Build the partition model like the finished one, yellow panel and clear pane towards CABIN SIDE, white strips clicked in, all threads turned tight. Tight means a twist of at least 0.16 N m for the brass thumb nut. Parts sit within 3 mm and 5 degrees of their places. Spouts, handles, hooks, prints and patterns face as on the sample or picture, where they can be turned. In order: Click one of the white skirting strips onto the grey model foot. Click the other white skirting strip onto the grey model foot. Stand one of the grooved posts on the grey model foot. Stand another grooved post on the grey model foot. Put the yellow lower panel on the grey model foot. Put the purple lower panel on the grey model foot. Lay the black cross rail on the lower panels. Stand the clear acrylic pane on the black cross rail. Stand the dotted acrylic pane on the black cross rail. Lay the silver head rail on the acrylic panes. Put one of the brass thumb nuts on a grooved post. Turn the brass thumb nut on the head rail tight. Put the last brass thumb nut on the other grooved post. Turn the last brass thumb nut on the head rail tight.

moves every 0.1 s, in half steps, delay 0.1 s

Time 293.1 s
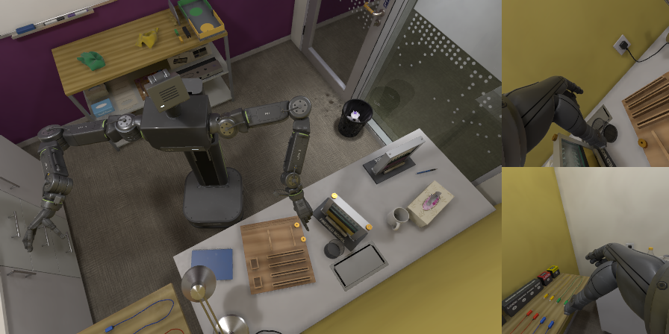C564 R315749300528553420416474453081t513490603i518589604m503590605r489590602l476588586e291755409 L547809331522594475469531590061t513511603i512411604m505464563r492467555l482468550e547743432

B503475485
B503483490
B502490494
hold
hold
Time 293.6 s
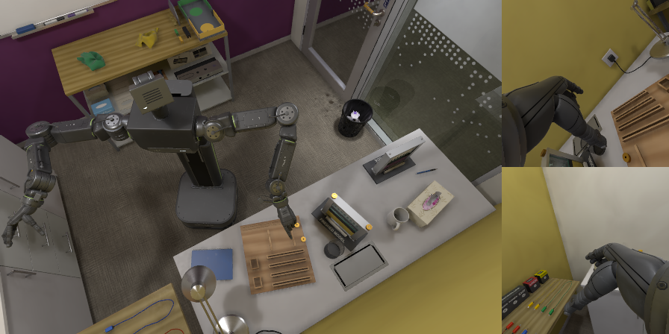C564 R299749303524553419414474457081t513490603i518589604m503590605r489590602l476588586e277755414 L532809324521594474473531591061t513511603i512411604m505464563r492467555l482468550e534743424

hold
hold
hold
hold
L505498507500492503500t500490502i500505502
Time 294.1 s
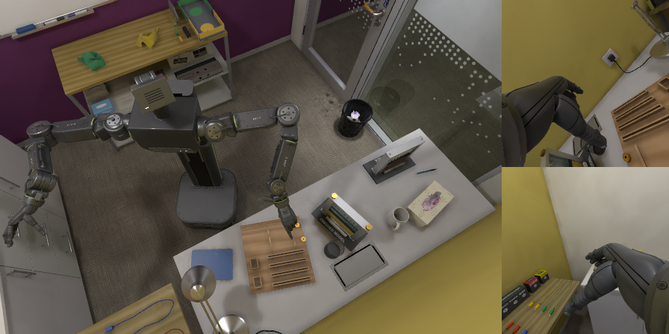C564 R300749304524553419414473457081t513490603i518589604m503590605r489590602l476588586e277755414 L533810325521594474473531591061t513511603i512411604m505464563r492467555l482468550e534743424

L514498514503484505500t500484502i500510502
L524498525505474509500t500484501i500511501
L532498531507466513500t500489500i500511500
L536500535509460515500t500490500i500510500
L538502536509456515500t500493500i500512500
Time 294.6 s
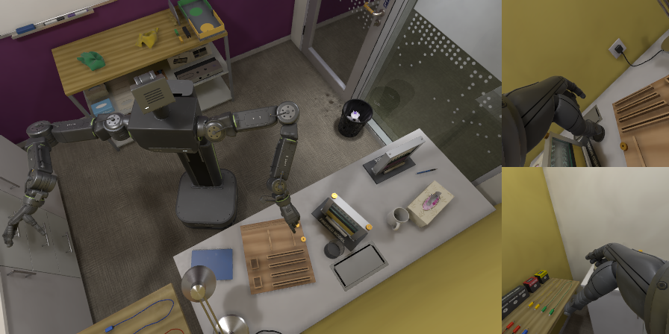C564 R300749304524553419414473457081t513490603i518589604m503590605r489590602l476588586e277755414 L537810328519596480457527586036t513493605i512425605m505464563r492467555l482468550e534742424

L538506536509454515500t500494500i500511500
L538510536509456515500t500497500i500504500
L538514536507456516500i500503500
L539518537509456515500t500501500i500502500
L539526537509458515500t501495499i501508499m500500499r500499499l501499500
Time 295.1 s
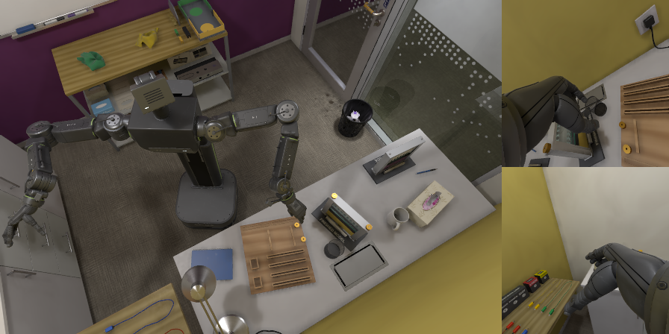C564 R300749303524553419414473457081t513490603i518589604m503590605r489590602l476588586e277755414 L544812336512599490430516569024t513486605i512436606m505464562r492467555l482468550e533741425

L538536536509458515500t500498500i500501500m500499500r500499500
L536552535509460515500
L533570532507460513500m500500501l500500501
L527590527507468511500
L521606522505478507500
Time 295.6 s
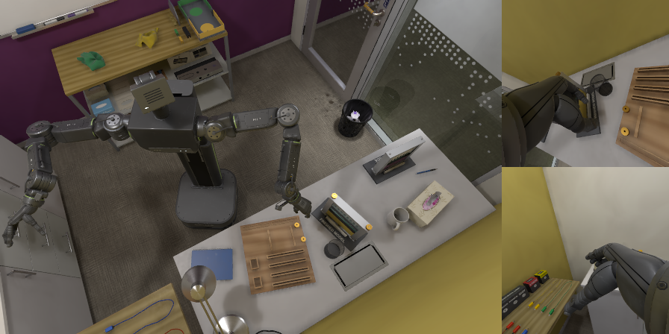C564 R300749304524553419414473457081t513490603i518589604m503590605r489590602l476588586e277755414 L552822343503600498411503546021t513484605i513438606m505463563r492466555l482467550e534743423

L513614513502488504500
L505616507
L500616503500498500500
L497616503
L497616503
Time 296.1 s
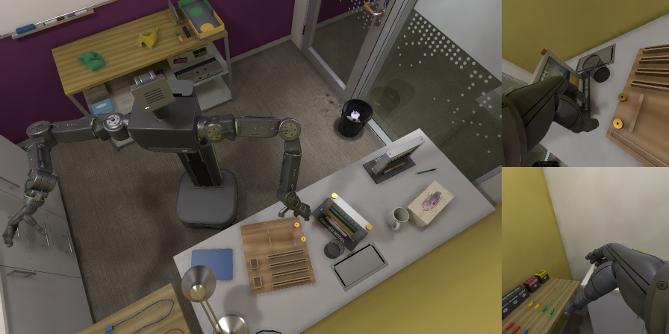C564 R300749303524553419414473457081t513490603i518589604m503590605r489590602l476588586e277755414 L554846345500600500408500539021t513484605i513438606m505464563r492466555l482467550e535754415

L497614503
L500600503
L500580503
L500548503
L497522503
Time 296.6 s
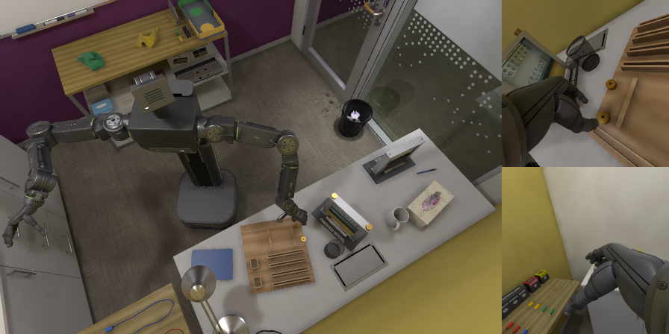C564 R300749303524553419414473457081t513490603i518589604m503590605r489590602l476588586e277755414 L554868345500600500408500539021t513484605i513438606m505464563r492466555l482467550e534769407

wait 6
L502498501
hold
hold
hold
L499512502
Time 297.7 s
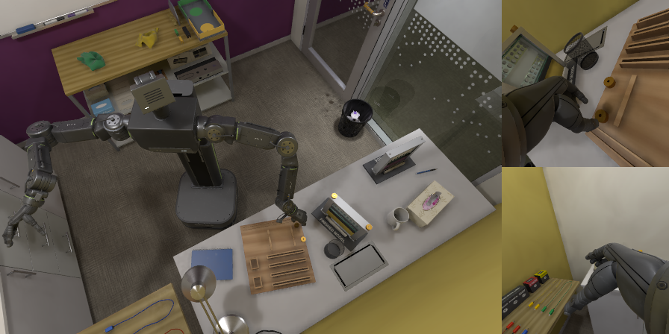C564 R300749304524553419414473457081t513490603i518589604m503590605r489590602l476588586e277755414 L554869345500600500408500539021t513484605i513438606m505464563r492466555l482467550e533771406

L499526502
L499540502500500503500
L499542502
L500538503
L500532503
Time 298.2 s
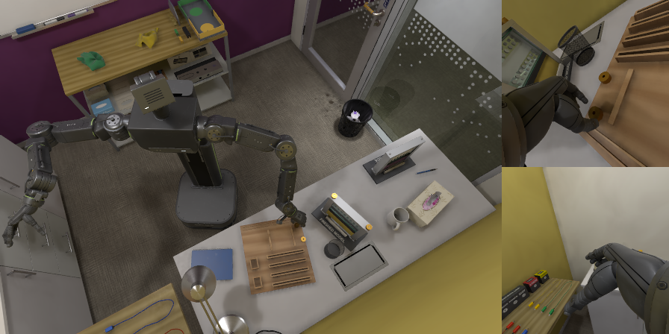C564 R300749303524553419414473457081t513490603i518589604m503590605r489590602l476588586e277755414 L554876345499600500408499539021t513484605i513438606m505464563r492466555l482467550e532775405

hold
hold
L499502502
hold
hold
hold
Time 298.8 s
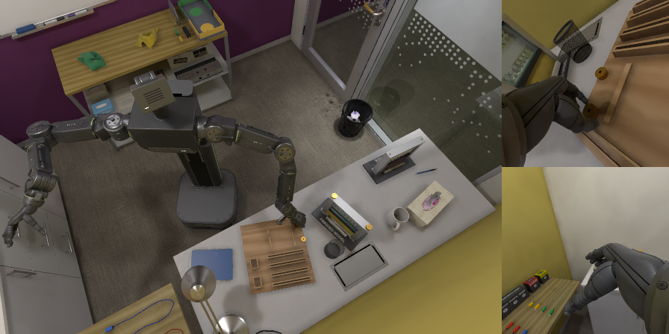C564 R300749304524553419414473457081t513490603i518589604m503590605r489590602l476588586e277755414 L554879345499600500408499539021t513484605i513438606m505464563r492466555l482467550e531778404

Lt500493500i500506500
hold
Lt500494500i500506500
Lt500494500i500506500
Lt500498499i500503499
Lt500494498i501507498m500500499r500500499l500500499
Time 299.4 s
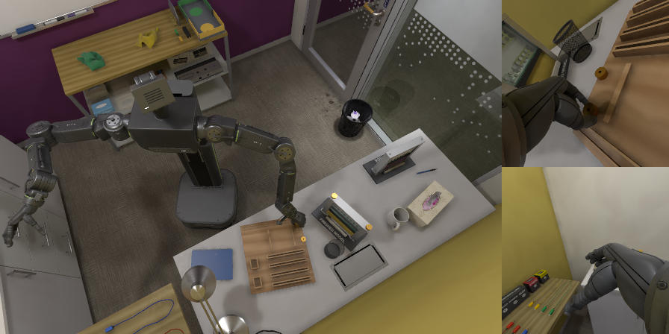C564 R300749304524553419414473457081t513490603i518589604m503590605r489590602l476588586e277755414 L554879345499600500408499539012t513478605i513443606m505464563r492466555l482467550e531778404

Lt501490497i502511497m500500497r500500497l500500498
Lt501487497i502512497l501500498
Lt501488497m500500497l501500498
Lt501487497m500500497r500500498l501500498
Lr500500498
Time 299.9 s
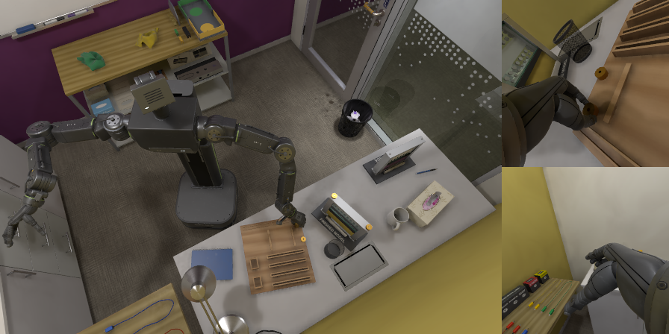C564 R300749303524553419414473457081t513490603i518589604m503590605r489590602l476588586e277755414 L554879345499600500408499539011t513477605i513445605m505463559r492466553l483467548e531778404

Li501512496m500500497r500500498l500500498
hold
Lm500500497r500500498l500500498
L500496503
L500484503
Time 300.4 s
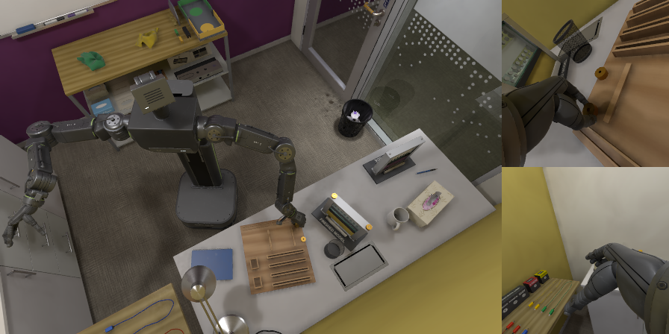C564 R300749303524553419414473457081t513490603i518589604m503590605r489590602l476588586e277755414 L554879345499600500408499539010t513477605i512445605m506463555r492466550l482467545e531778404

L499466502i502512497m500499498r500499498l500499499
L499442502
L499418502
L499394502
L500378503
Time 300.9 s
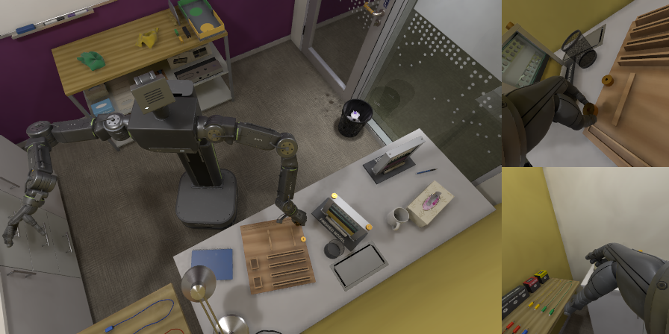C564 R300749303524553419414473457081t513490603i518589604m503590605r489590602l476588586e277755414 L554871345499600500408499539011t513477605i513444605m506462553r492465548l482466544e533772406

L499368502500500500500r499499499l500499499
L499366502
L499364502
L499364502e499432548
L493366499500502500500e496440549
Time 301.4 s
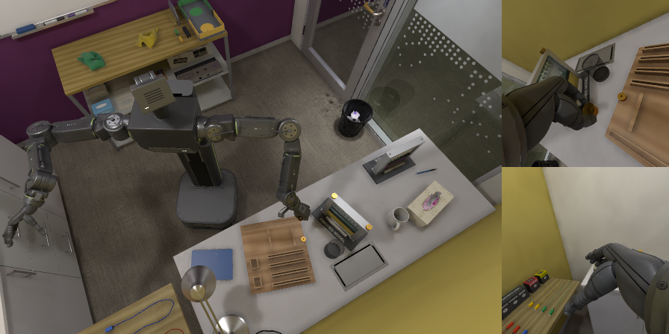C564 R300749303524553419414473457081t513490603i518589604m503590605r489590602l476588586e277755414 L554842345500600500408500539011t513477605i513444605m506462553r491464547l482465543e535754414

L487368494500504500500
L470374486500512500500
L452384474502518501500
L429406460502528501500
L411428448500534500500
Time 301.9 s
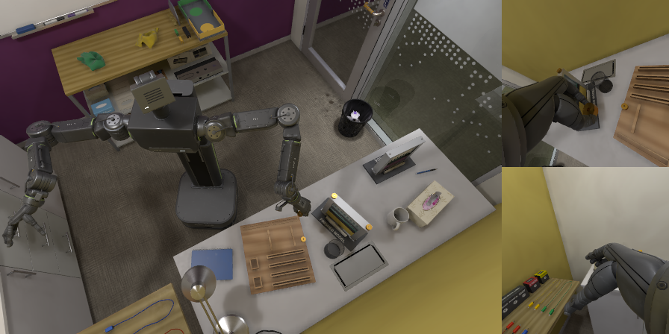C564 R300749304524553419414473457081t513490603i518589604m503590605r489590602l476588586e277755414 L548816342500600500411500545011t513477605i513444605m506462553r491464547l482465543e534744423

L397456439500540500500
L391476437500542500500
L390490436499542502500
L394496440499540502500
L412498449499534502500
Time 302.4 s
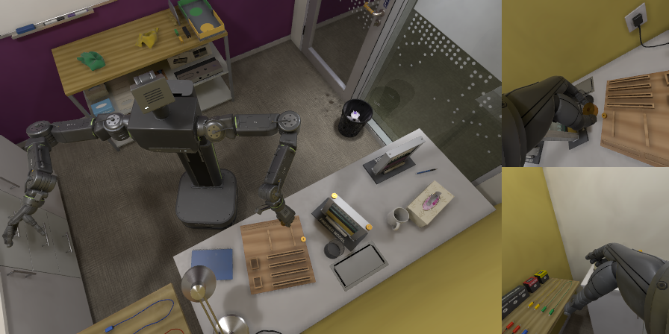C564 R300749303524553419414473457081t513490603i518589604m503590605r489590602l476588586e277755414 L527808329500600501427500568011t513477605i513444605m506462553r491464547l482465543e535749417

L432498463498526499500
L460498480498516499500
L481498492
hold
hold
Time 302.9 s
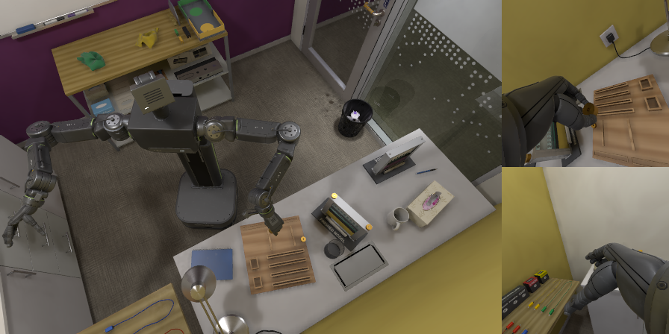C564 R300749303524553419414473457081t513490603i518589604m503590605r489590602l476588586e277755414 L516808322501600500438500578011t513477605i513444605m506462553r491464547l482465543e535757409

L500500503499500502500
hold
hold
hold
B500501500
B498505501
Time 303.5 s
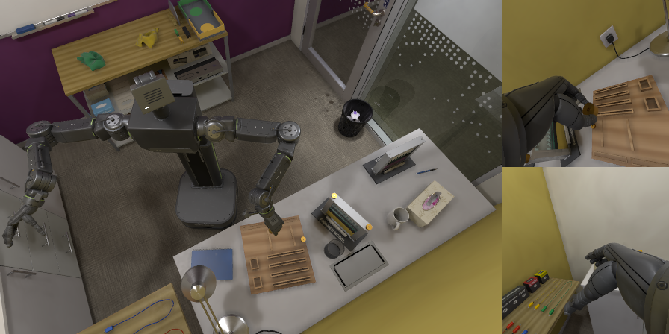C564 R300749303524553419414473457081t513490603i518589604m503590605r489590602l476588586e277755414 L516808322500600500438500578011t513477605i513444605m506462553r491464547l482465543e535757409

L502498501 B496510502
B494515503
B491520504
B489525505
B487530505
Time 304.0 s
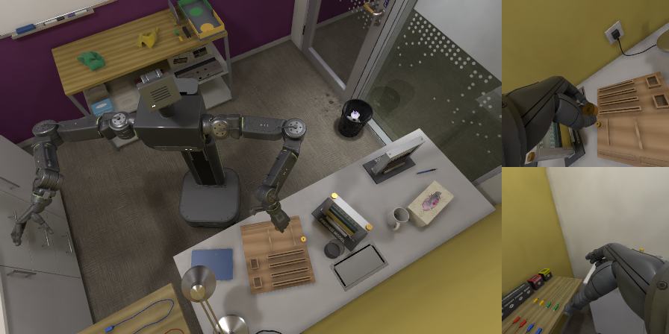C564 R308749305525553419414474456081t513490603i518589604m503590605r489590602l476588586e283755416 L524808326500600500437500578011t513477605i513444605m506462553r491464547l482465543e541757413

B486534506
B484539507
B482543508
B480547509
B479550509
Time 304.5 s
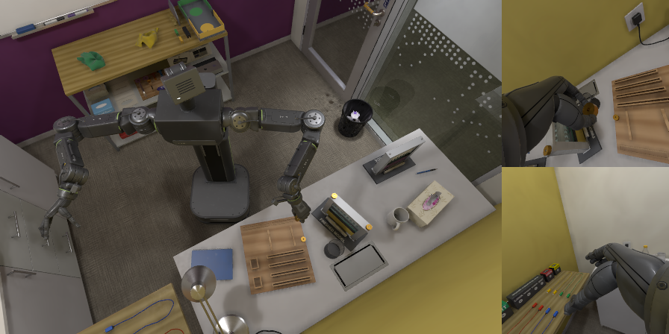C564 R332749310527553420415474454081t513490603i518589604m503590605r489590602l476588586e304755420 L548808336500600500435500576011t513477605i513444605m506462553r491464547l482465543e561757423

B477554510
B475557511
B474559511
B474562511
B473564512
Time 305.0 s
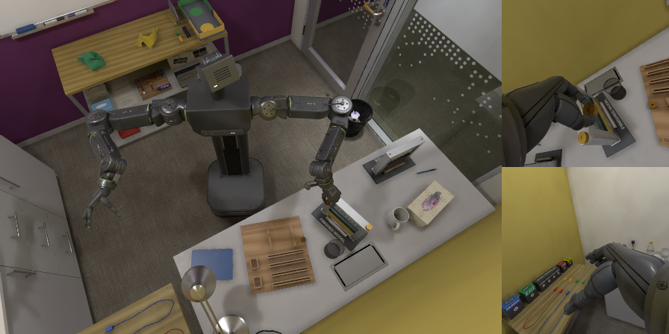C564 R368749320530553421417473451081t513490603i518589604m503590605r489590602l476588586e334755427 L583808354500600500432500574011t513477605i513444605m506462553r491464547l482465543e592757441

B472566513
B471567513
B471569512
B470569512
B470569513
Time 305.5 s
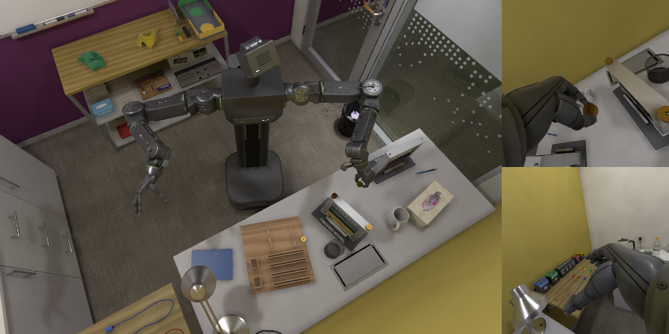C564 R411749332534553422420473447081t513490603i518589604m503590605r489590602l476588586e371755438 L623808376500600500429500570011t513477605i513444605m506462553r491464547l482465543e628757463

B470569513
B471568513
B471567512
B472566512
B473565512
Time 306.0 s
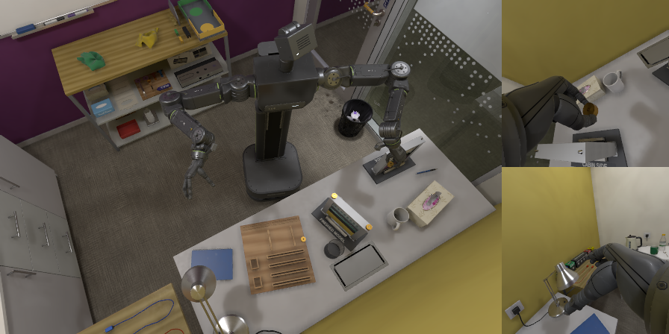C564 R453749347538553424422473443081t513490603i518589604m503590605r489590602l476588586e409755451 L663808401500600500426500567011t513477605i513444605m506462553r491464547l482465543e664757488

B473563512
B474560511
B475557511
B477554510
B479551509
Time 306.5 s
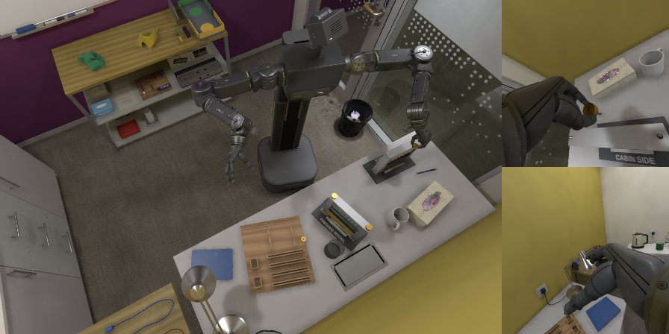C564 R491748362541553425425473440081t513490603i518589604m503590605r489590602l476588586e442755464 L698808425500600500423500564011t513477605i513444605m506462553r491464547l482465543e695757512

B480547509
B481543508
B483539507
B486535506
B488530506
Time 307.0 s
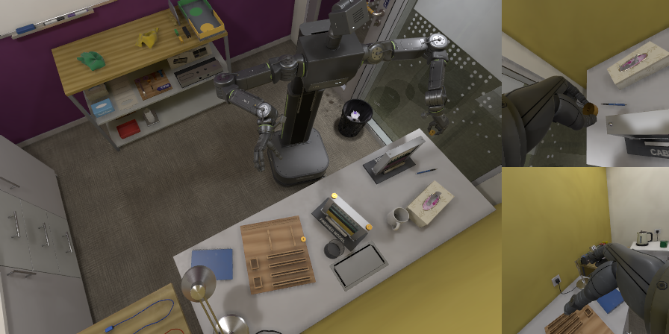C564 R517748373543553427427473438081t513490603i518589604m503590605r489590602l476588586e466755474 L722808443500600500421500561011t513477605i513444605m506462553r491464547l482465543e718757531

B489525505
B491521504
B494516503
B496510502
B498505501
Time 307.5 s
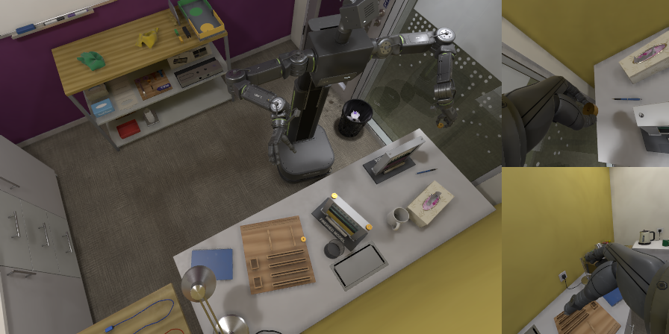C564 R530748379544553427428473437081t513490603i518589604m503590605r489590602l476588586e479755480 L734808452500600500420500560011t513477605i513444605m506462553r491464547l482465543e729757541

hold
hold
hold
hold
hold
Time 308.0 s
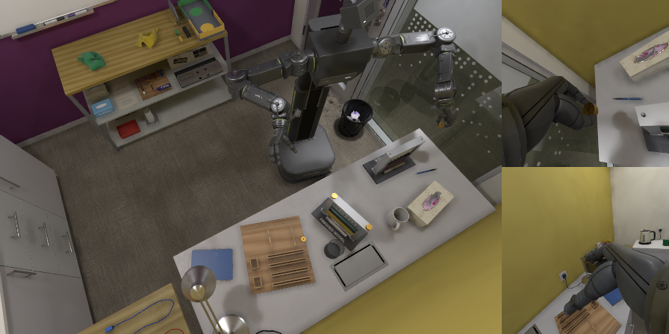C564 R530749379544553428428474436081t513490603i518589604m503590605r489590602l476588586e480755481 L734808452500600500420500560011t513477605i513444605m506462553r491464547l482465543e731757542

hold
hold
hold
L485498493500506500500
L469498485500512500500
L446498471500522500500
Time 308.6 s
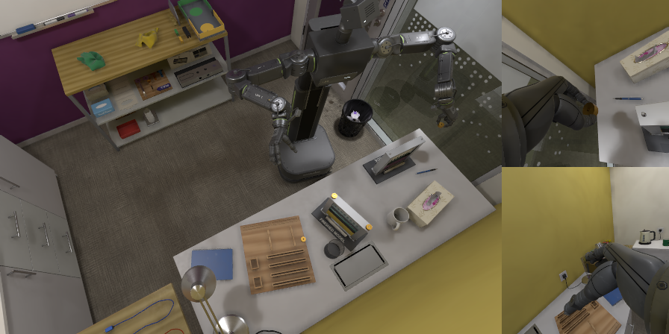C564 R530749379544553428428473436081t513490603i518589604m503590605r489590602l476588586e480755481 L734808452500600500420500560011t513477605i513444605m506462553r491464547l482465543e731757541

L431504462500528500500
L429522460499528502500
L437542467499524502500
L458552479499516502500
L479550491
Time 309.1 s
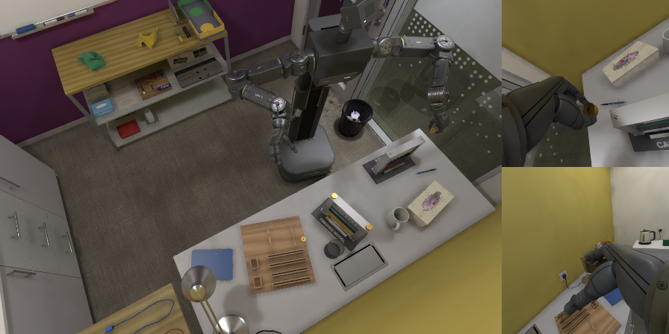C564 R530749379544553428428473436081t513490603i518589604m503590605r489590602l476588586e480755481 L722811445500600500432500573011t513477605i513444605m506462553r491464547l482465543e731764534

L493534499
hold
L500504503500500500500
hold
L499498502t500488496i502513496
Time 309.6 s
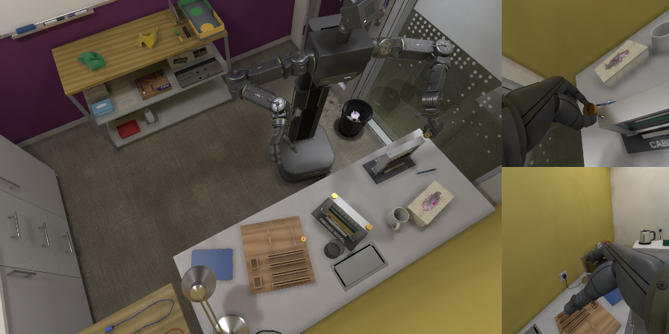C564 R530749379544553427428473436081t513490603i518589604m503590605r489590602l476588586e480755481 L719818443500600500435500576011t513477605i513444605m506462553r491464547l482465543e731767533

hold
Ll501501501
hold
Lt501488497
Ll501501501
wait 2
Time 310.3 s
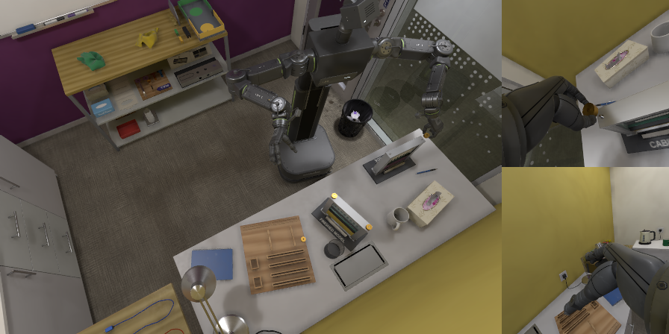C564 R530749379544553428428473436081t513490603i518589604m503590605r489590602l476588586e480755481 L719818443500600500435500576011t512477604i513445605m506462553r491464547l482466544e731767533

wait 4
L497508503
L496518505500500497500
L493524505
L493524505
L496520505
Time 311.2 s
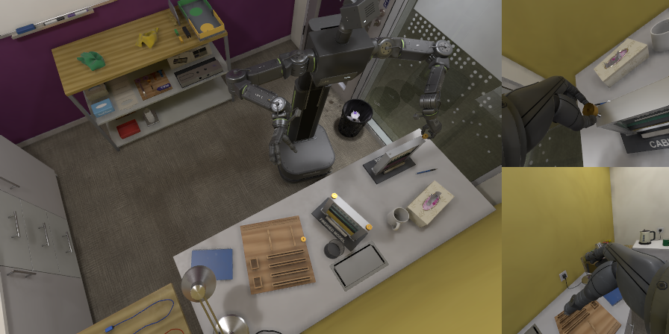C564 R530749379544553428428473436081t513490603i518589604m503590605r489590602l476588586e480755481 L719821444501600500435500576011t512477604i513445605m506462553r491464547l482467544e730768532

L499514504
L500512503
L500510503
hold
hold
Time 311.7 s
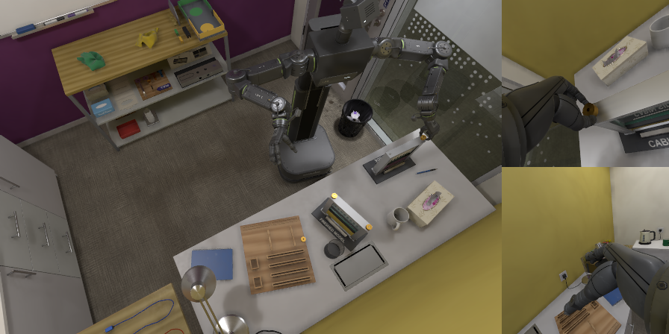C564 R530749379544553428428473436081t513490603i518589604m503590605r489590602l476588586e480755481 L718824444501600500435501576011t512477604i513445605m506462553r491464547l482467544e730769532

hold
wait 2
L502500501499502502500
L502502501499504502500
L502504501499510502500
L502504501500518500500
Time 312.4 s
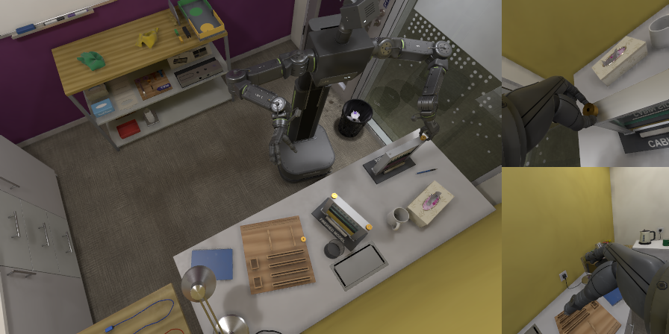C564 R530749379544553428428473436081t513490603i518589604m503590605r489590602l476588586e480755481 L718825444500600500435500576011t512477604i513445605m506462553r491464547l482467544e730769533

L502502501500530500500
L500502500500556500500
L499502502500582500500
L500500503500602500500
L500500503500608500500
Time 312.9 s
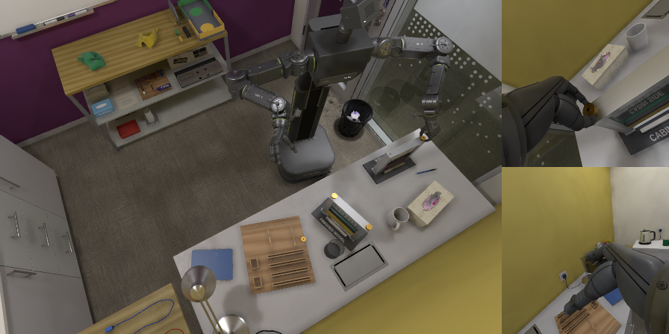C564 R530749379544553428428473436081t513490603i518589604m503590605r489590602l476588586e480755481 L718826443500600500460500592011t512477604i513445605m506462553r491464547l482467544e731766536

L502500501499610502500
L501500498497610500500
L501498498496612502500
L500498500496612502500
L497498500497612503500
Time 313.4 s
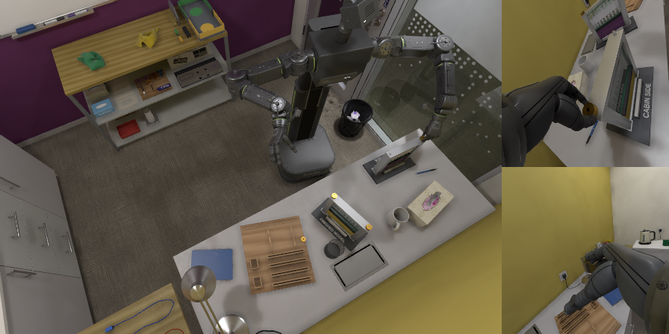C564 R530749379544553428428473436081t513490603i518589604m503590605r489590602l476588586e480755481 L719826444501600501537498593011t513477604i513445605m506462553r491464547l482467544e731765536

L497498500499608502500
L496498502499578502500
hold
hold
hold
